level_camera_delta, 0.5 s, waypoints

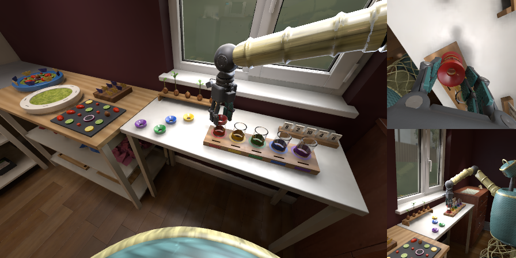R 116 382 503, 2 100 -5, 89 0 45, 55. Base. Camera 1297, 0 67 75, 100 0 0

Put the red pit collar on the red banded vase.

R501504498505500503496
